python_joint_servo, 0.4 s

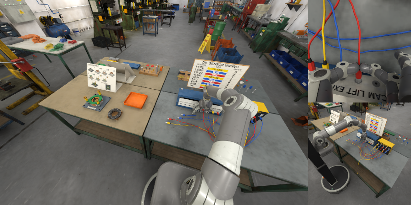R joints 20 68 27 64 -60 67 -91, 757 -117 53, 1 -17 -99, 1 99 -17, 0, tips 0 -13 158, 30 95 176, 0 10 161, -30 94 176. Torso joints 841. Base. Camera 14 179 889, 64 19 -74, 29 -96 0
arm.servo_j([0.344, 1.179, 0.467, 1.113, -1.054, 1.169, -1.592])
arm.gripper.move(0.000)
arm.move_thumb(0.000, -0.013, 0.158)
arm.move_index(0.030, 0.095, 0.176)
arm.move_middle(0.000, 0.010, 0.161)
arm.move_ring(-0.030, 0.094, 0.176)
torso.move(0.841)
base.move(0.000, 0.000, 0.000)

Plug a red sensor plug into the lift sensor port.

arm.servo_j([0.351, 1.160, 0.468, 1.148, -1.054, 1.147, -1.575])
arm.move_thumb(0.000, -0.004, 0.153)
arm.move_index(0.030, 0.094, 0.177)
arm.move_middle(0.000, -0.005, 0.151)
base.move(0.000, 0.000, 0.001)
